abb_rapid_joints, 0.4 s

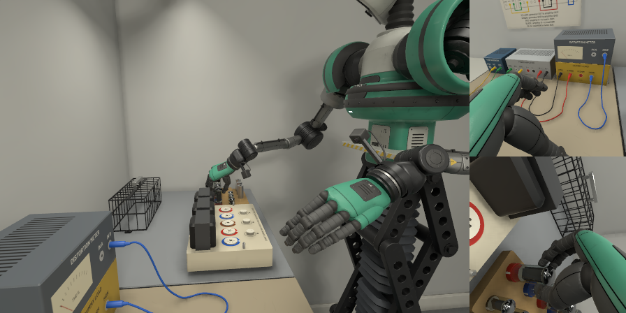R joints 12 36 -33 98 -6 -70 28, 481 -300 92, 2 -49 -87, 100 4 0, 22, tips 15 26 125, 24 63 126, 6 61 125, -10 40 64, -21 39 58. L joints -47 19 12 140 3 -35 60, 340 279 201, 50 -32 -81, -78 -57 -25, 96, tips 15 12 123, 21 -106 124, 4 -106 125, -13 -107 122, -28 -104 102. Torso joints 461. Base. Camera 507 685 411, -9 -98 -18, -100 10 -1
T_ROB_R: MoveAbsJ [12.1,35.8,-33.3,98.3,-6.4,-69.8,28.1], vmax, fine, tool0;
T_ROB_R: g_MoveTo 21.9;
T_ROB_R: Set_thumb [14.9,25.5,124.5];
T_ROB_R: Set_index [24.1,63.4,126.3];
T_ROB_R: Set_middle [6.1,61.4,125.3];
T_ROB_R: Set_ring [-9.6,40.1,64.0];
T_ROB_R: Set_little [-21.3,39.2,57.5];
T_ROB_L: MoveAbsJ [-47.3,18.8,12.4,140.3,2.7,-35.3,59.9], vmax, fine, tool0;
T_ROB_L: g_MoveTo 96.0;
T_ROB_L: Set_thumb [15.1,12.0,123.1];
T_ROB_L: Set_index [21.1,-105.7,124.2];
T_ROB_L: Set_middle [4.0,-106.2,125.3];
T_ROB_L: Set_ring [-12.6,-106.9,121.5];
T_ROB_L: Set_little [-28.1,-104.4,102.2];
Set_torso [461.4];
Set_base [0.0,0.0,0.0];

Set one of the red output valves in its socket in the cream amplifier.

T_ROB_R: MoveAbsJ [12.6,37.9,-32.2,103.4,-3.3,-73.0,25.5], vmax, fine, tool0;
T_ROB_R: g_MoveTo 6.7;
T_ROB_R: Set_thumb [15.9,40.2,121.0];
T_ROB_R: Set_index [22.8,53.7,123.5];
T_ROB_R: Set_middle [6.1,57.1,123.7];
T_ROB_R: Set_ring [-9.5,40.1,59.8];
T_ROB_R: Set_little [-20.4,39.7,54.8];
Set_base [0.1,0.1,0.0];
